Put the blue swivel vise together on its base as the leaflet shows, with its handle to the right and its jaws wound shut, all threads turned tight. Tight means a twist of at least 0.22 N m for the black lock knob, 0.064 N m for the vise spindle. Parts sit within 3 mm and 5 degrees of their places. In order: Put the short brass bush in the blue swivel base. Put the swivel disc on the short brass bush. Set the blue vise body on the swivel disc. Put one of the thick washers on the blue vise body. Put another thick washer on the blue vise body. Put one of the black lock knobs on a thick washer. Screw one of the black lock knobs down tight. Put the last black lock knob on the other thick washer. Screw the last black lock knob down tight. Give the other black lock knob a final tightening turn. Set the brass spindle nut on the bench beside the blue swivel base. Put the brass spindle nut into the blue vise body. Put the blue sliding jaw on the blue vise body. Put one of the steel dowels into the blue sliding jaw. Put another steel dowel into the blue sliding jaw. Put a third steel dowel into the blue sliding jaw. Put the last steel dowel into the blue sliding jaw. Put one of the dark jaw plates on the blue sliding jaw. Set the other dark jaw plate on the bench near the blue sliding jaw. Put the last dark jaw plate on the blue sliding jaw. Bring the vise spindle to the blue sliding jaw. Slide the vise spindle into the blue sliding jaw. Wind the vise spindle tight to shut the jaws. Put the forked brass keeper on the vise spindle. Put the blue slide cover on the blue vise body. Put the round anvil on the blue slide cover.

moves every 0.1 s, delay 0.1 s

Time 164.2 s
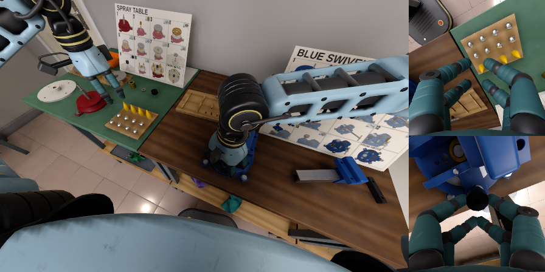C556 R516591288500600499569500427023t519481630i519520631m481505628r481496628e592527283 L433569333500600500434500575016t519517631i519484631m481484631r481516631e387543280

R500498500501506500500
R500498500501513500500
R499498501501518500500
R499498502500520500500e496491498
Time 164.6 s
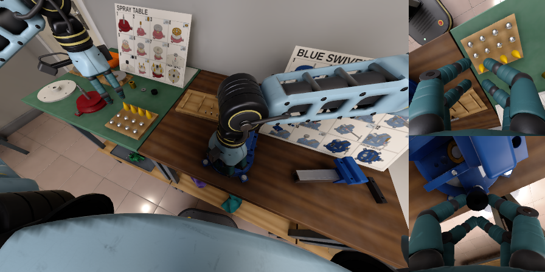C556 R516591288500600500563500422023t519481630i519520631m481505628r481496628e592526283 L433569333500600500434500575016t519517631i519484631m481484631r481516631e386543280

R499498502500520500500
R500498502501519500500
R500498502501519499500
R500498502500519499500
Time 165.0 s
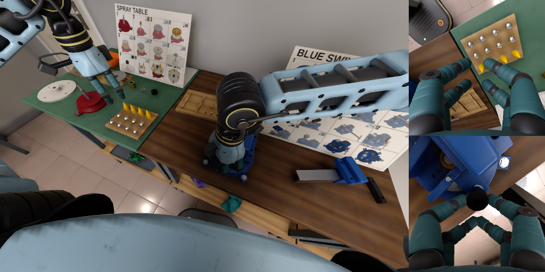C556 R515591289499600500542500409023t519481630i519520631m481505628r481496628e591524282 L433569333500600500434500575016t519517631i519484631m481484631r481516631e386543280

R500498502500519500500
R500498502500519500500
R500498502501519500500
R500498502501518500500
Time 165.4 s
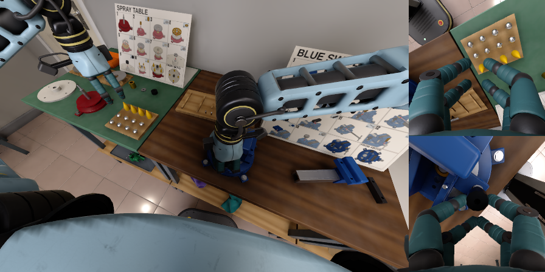C556 R515591290500600500519500402023t519481630i519520631m481505628r481496628e590522282 L433569333500600500434500575016t519517631i519484631m481484631r481516631e386543280

R501498501501513500500
hold
hold
hold
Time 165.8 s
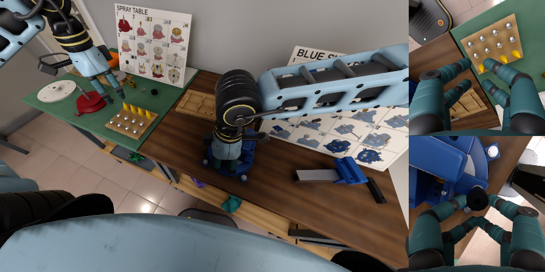C556 R515591291500600500501500400023t519481630i519520631m481505628r481496628e590521281 L433569333500600500434500575016t519517631i519484631m481484631r481516631e386543280

R501498500500506499500t500525489
R500498501500513499500
R501498502500518500500
R501498502500519500500
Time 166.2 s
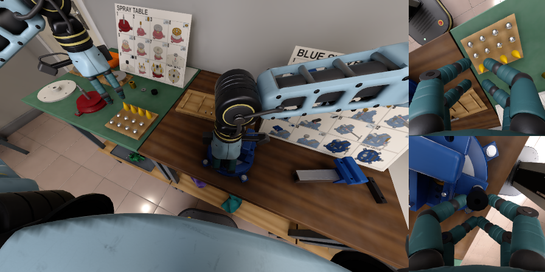C556 R515591291500600500494500400023t519481630i519520631m481505628r481496628e589521281 L433569333500600500434500575016t519517631i519484631m481484631r481516631e386543280

R501498502500519500500
R501498502500519500500
R501498502500519500500
R502498502500518500500
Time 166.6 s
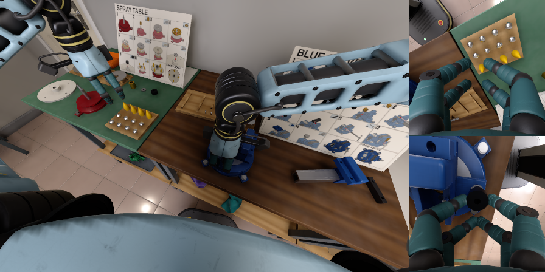C556 R515591292500600500471500404023t519481630i519520631m481505628r481496628e589520281 L433569333500600500434500575016t519517631i519484631m481484631r481516631e386543280

R501498501500513499500
R501498500
hold
hold
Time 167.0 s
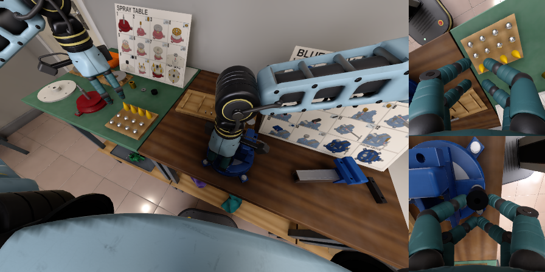C556 R515591293500600500455500411023t519481630i519520631m481505628r481496628e589519280 L433569333500600500434500575016t519517631i519484631m481484631r481516631e386543280

Rt500519492i500468484m500478485r500522485
Rt500507498i500488496m500492496r500508496
Rt500499500i500501500m500501500r500499500
Rt500497500i500503500m500503500r500497500
Rt500495500i500505500m500505500r500495500
Rt500493501i500506500m500514502r500485502
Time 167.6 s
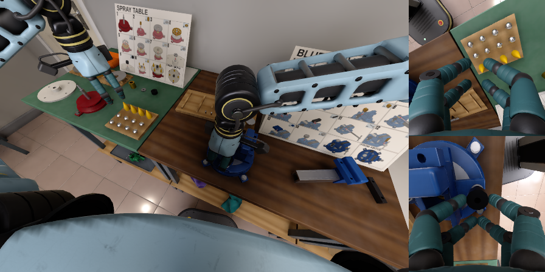C556 R515591293500600500455500411029t519478630i519523631m481508628r481493628e589519280 L433569333500600500434500575016t519517631i519484631m481484631r481516631e386543280

Rt500495501i500504500m500514502r500485502
Rt500500501i500499500m500513502r500487502
Rt500502500r500492501
hold
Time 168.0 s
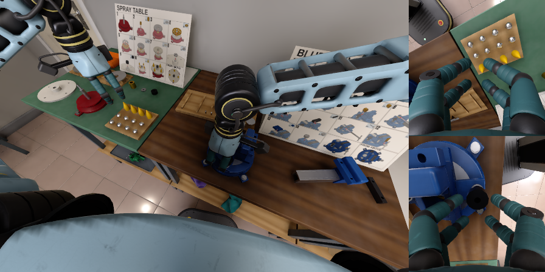C556 R515591293501600500455500411037t519474631i519527631m481521630r481479630e589519280 L433569333500600500434500575016t519517631i519484631m481484631r481516631e386543280

Ri500499500
Rm500502501
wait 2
R500499495500480501500
R499499492500460501500
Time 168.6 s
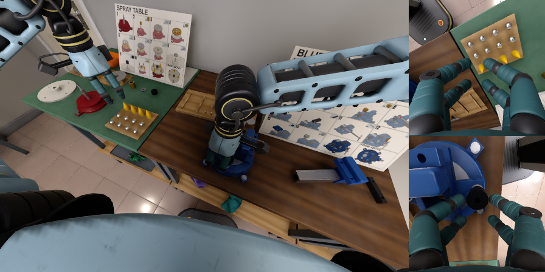C556 R515591293501600500456500410034t519475631i519525631m481525631r481476631e589519280 L433569333500600500434500575016t519517631i519484631m481484631r481516631e386543280

R499499490500447500500
R500500490501444500500
R502500490501444500500
R504500490500444500500e506509501
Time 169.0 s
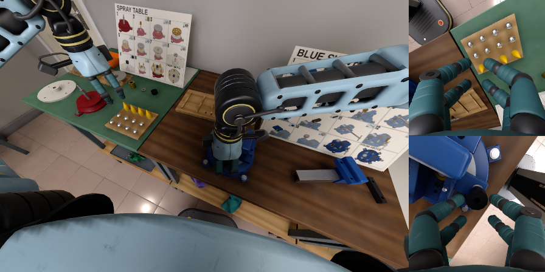C556 R515591290500600500519500402034t519475631i519525631m481525631r481476631e590522282 L433569333500600500434500575016t519517631i519484631m481484631r481516631e387543280

R506499491500444500500
R506500492500444500500
R507500493500444500500
R508500495500447500500
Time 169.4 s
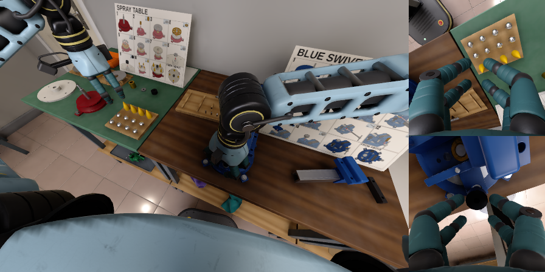C556 R517591287500600500572500431034t519475631i519525631m481525631r481476631e592526282 L433569333500600500434500575016t519517631i519484631m481484631r481516631e387543280

R506500496500464500500
R504500498500482500500
hold
R501499499
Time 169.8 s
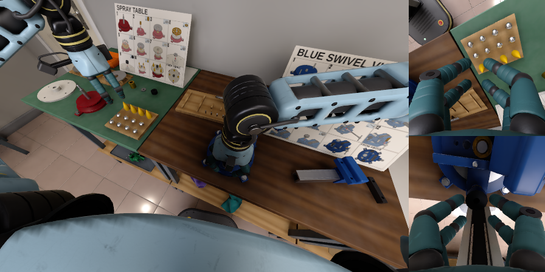C556 R518591286500600500597500474034t519475631i519525631m481525631r481476631e595529282 L433569333500600500434500575016t519517631i519484631m481484631r481516631e386543280

hold
Rt500505500i500495500m500494500r500504500
hold
Rt500505500i500495500m500494500r500504500
Rt500499500i500499500m500494500r500504501
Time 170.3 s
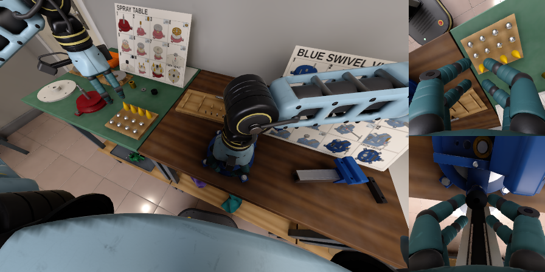C556 R519591286500600500597500474029t519478631i519523631m481522631r481478631e595529282 L433569333500600500434500575016t519517631i519484631m481484631r481516631e386543280

Rt500499500m500494500r500504501
Rm500494500r500504501
Rm500494500r500506500
Rm500495500r500506500
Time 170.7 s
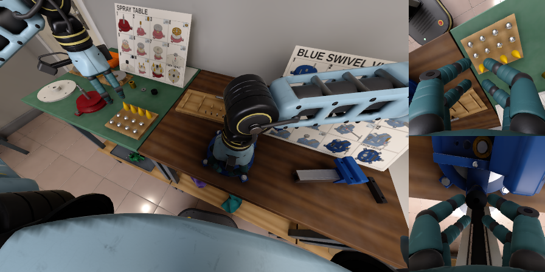C556 R519591286500600500597500474029t519477631i519522631m481515631r481483632e595529282 L433569333500600500434500575016t519517631i519484631m481484631r481516631e386543280

Rr500506500
Rt500511497i500484495m500486494r500514494
Rt500521492i500469486m500473484r500527484
Rt500528487i500460477m500466475r500533475
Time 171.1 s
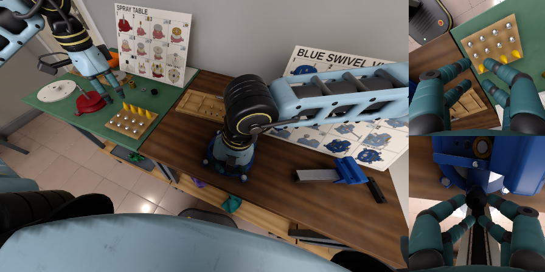C556 R519591286500600500597500474028t519478631i519521631m481509631r481490631e595529282 L433569333500600500434500575016t519517631i519484631m481484631r481516631e387543280

Rm500471478r500529478
Rt500527487i500460476m500471478r500529479
hold
hold
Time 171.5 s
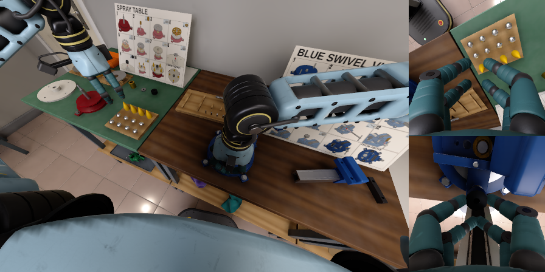C556 R519591286500600500597500474024t518480630i519520631m481504628r481495628e595529282 L433569333500600500434500575016t519517631i519484631m481484631r481516631e387543280

R499499499500508500500
R498500499500516500500
R497500500500521500500
R497499500500522500500
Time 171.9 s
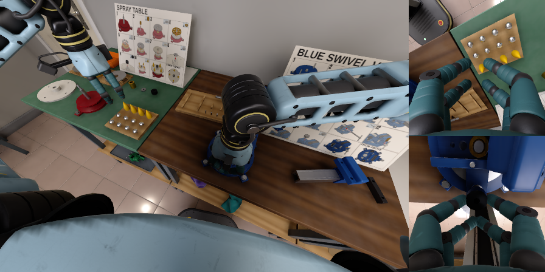C556 R518591286500600500593500463024t518480630i519520631m481504628r481495628e594529282 L433569333500600500434500575016t519517631i519484631m481484631r481516631e386543280

R498499500500522501500e497493499
R498500500501522501500
R498500501501522500500
R498499501500521500500
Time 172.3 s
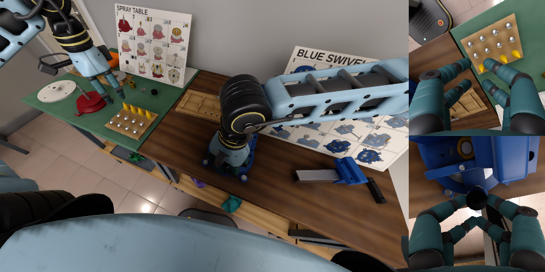C556 R517591287500600500581500442024t518480630i519520631m481504628r481495628e593527282 L433569333500600500434500575016t519517631i519484631m481484631r481516631e386543280

R499499500500515500500
hold
hold
hold
